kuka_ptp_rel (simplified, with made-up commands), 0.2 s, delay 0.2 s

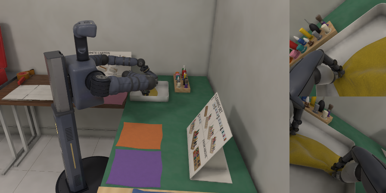R joints 79 -3 -100 91 -141 105 -50, 517 79 36, 21 3 -98, 82 -55 16, 0, tips 14 37 126, 24 49 125, 7 54 127, -10 43 57, -22 42 51. L joints 73 42 -80 75 84 -49 -3, 661 201 29, -4 -5 -100, -83 56 1, 0, tips 14 -46 124, 25 -48 125, 7 -55 127, -10 -41 57, -21 -40 52. Torso joints 606. Base. Camera -289 -1351 842, 44 78 -45, 87 -49 -1

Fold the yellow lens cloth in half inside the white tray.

R: PTP_REL {A1 0.00, A2 -0.04, A3 0.00, A4 0.00, A5 0.00, A6 0.05, A7 0.02}
L: PTP_REL {A1 0.54, A2 2.22, A3 0.72, A4 2.66, A5 0.53, A6 -1.10, A7 0.58}
L: GRIP(0.1)
L: SET_ring({ring_x -0.9, ring_y -1.4, ring_z -0.7})
